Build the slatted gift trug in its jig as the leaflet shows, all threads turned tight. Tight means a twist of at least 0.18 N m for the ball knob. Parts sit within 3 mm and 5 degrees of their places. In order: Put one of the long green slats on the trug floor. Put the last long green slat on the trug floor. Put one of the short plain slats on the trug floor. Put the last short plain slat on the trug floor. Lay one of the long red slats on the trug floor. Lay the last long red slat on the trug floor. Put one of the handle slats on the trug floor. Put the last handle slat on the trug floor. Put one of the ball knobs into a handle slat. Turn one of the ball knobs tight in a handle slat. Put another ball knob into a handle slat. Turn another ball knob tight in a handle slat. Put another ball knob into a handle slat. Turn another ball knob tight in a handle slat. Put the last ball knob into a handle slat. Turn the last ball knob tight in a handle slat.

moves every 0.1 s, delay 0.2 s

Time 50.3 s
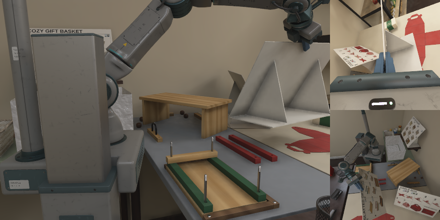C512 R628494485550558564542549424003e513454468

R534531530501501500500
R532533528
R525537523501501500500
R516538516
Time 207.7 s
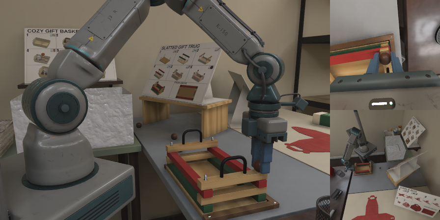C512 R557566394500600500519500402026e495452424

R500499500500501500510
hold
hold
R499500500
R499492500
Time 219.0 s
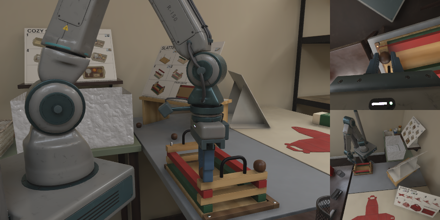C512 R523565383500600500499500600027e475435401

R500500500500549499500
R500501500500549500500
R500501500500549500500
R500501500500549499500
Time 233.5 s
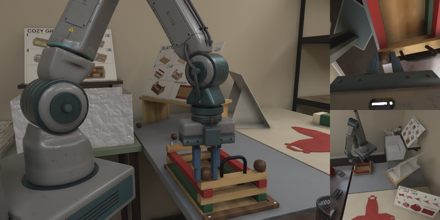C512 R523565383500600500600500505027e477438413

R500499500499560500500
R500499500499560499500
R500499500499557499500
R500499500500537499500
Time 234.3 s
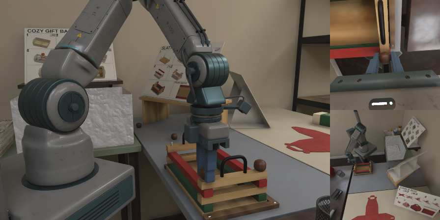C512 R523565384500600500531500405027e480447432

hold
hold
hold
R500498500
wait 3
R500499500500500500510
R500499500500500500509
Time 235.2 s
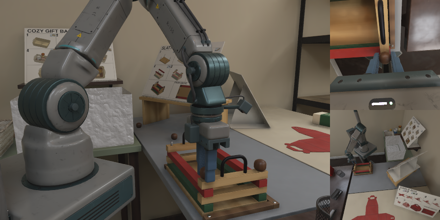C512 R524565384500600500531500405027e480448432

hold
hold
R500500500500487500500
R499500500500464500500
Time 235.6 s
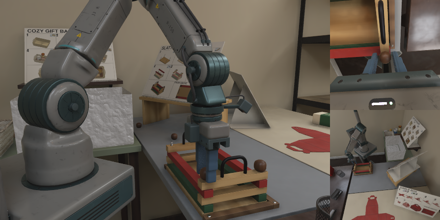C512 R524565384500600500531500405036e480447432

R499500500500447501500
R500500500500440501500
R501500500500439500500
R500500500500439500500
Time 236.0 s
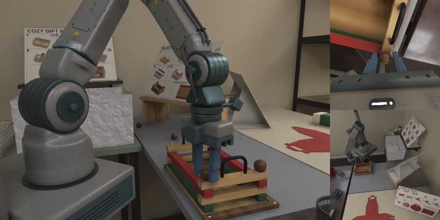C512 R523565384500600500568500426036e479443426

R499500499500440501500
R500500500500440501500
R500500500500440501500
R500500500500439500500
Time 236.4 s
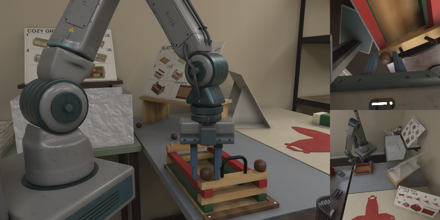C512 R523565383500600500600500505036e477438414

R500500500500439500500
R500500500500440501500
R500500500500440501500
R500500500500439501500
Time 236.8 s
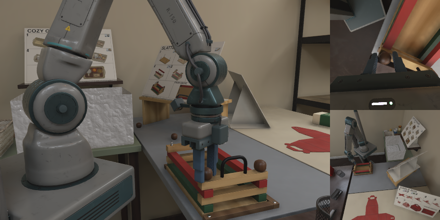C512 R523565383500600500561500579036e476436405

R500500500500439500500
R500500500500440500500e499498490
R500500500500440501500
R500500501500439501500
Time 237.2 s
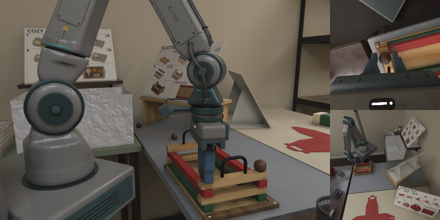C512 R523565383500600500478500598036e475435399

R500500500500439501500
R499500499500440500500
R499500500501440500500
R500500500501439500500
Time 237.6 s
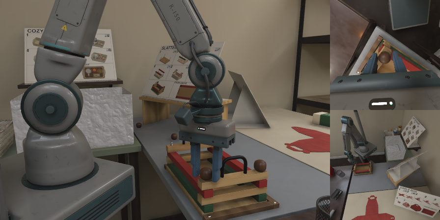C512 R524565383500600500412500547036e475434395

R501499500500439500500
R500499500500439500500
R500500500500439500500
R500500500500440500500
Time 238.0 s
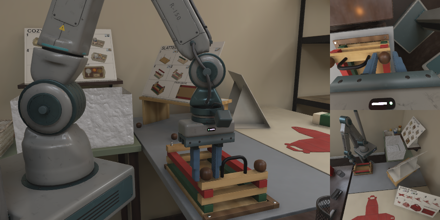C512 R523565383500600500407500463036e474434390

R500500500500453500500
R500500500500475500500
hold
hold
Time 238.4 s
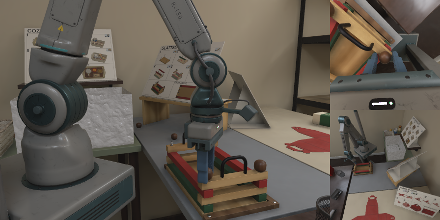C512 R524565383500600500463500407036e474434386

hold
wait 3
R500501500
hold
hold
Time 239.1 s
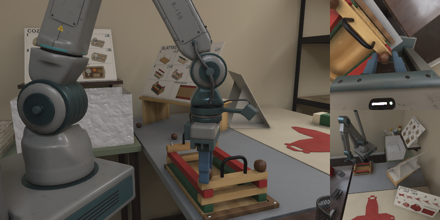C512 R524565383500600500469500405036e474434386

hold
R500500500500500500464
hold
hold
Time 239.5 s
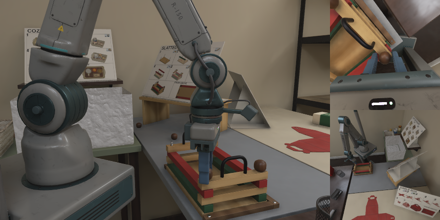C512 R523565383500600500469500405036e474434386

hold
R500500500500513500500
R500500500500536500500
R500500500500554500500
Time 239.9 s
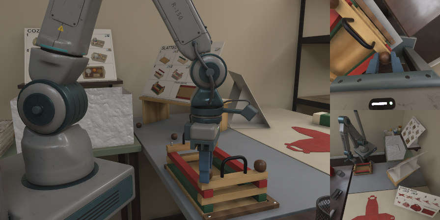C512 R523565383500600500468500405027e474434386

R500500500500560500500
R500500500500561500500
R499500500500561500500
R499500500500561500500
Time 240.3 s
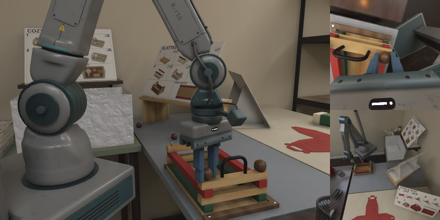C512 R524565383500600500412500453027e475434389

R499500500499561500500
R500500500499560500500
R500500500500560500500
R500499500500561499500e500501515
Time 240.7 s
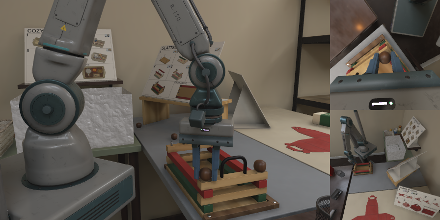C512 R523565383500600500407500537027e475434393

R500499500500561499500
R500499500499561500500
R500500500499561500500
R500499500499560499500
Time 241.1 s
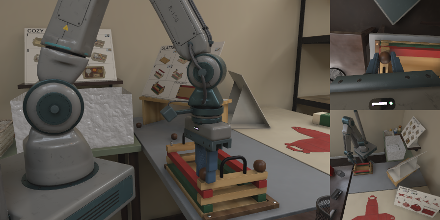C512 R523565383500600500468500595027e476435398

R500499500500560499500
R500499500500561499500
R500499501500561500500
R500499501500561500500
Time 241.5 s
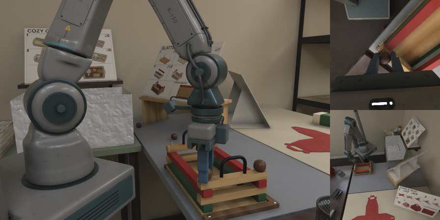C512 R523565383500600500552500585027e476436404

R500499501500560499500
R500499501500560499500
R500499501500561499500
R500499501500561499500
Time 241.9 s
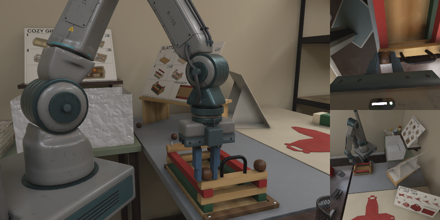C512 R523565383500600500599500515027e477438412

R500500501500560499500
R500500500500560499500
R500499500500561500500e505520535
R500499500499548500500
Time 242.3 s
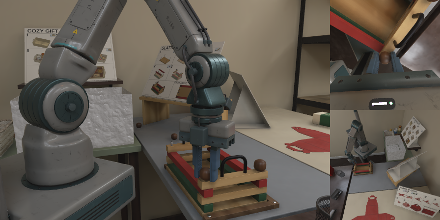C512 R523566383500600501576500435027e479442423

R500499500499524500500
R500499500
R500499500500501500500
hold
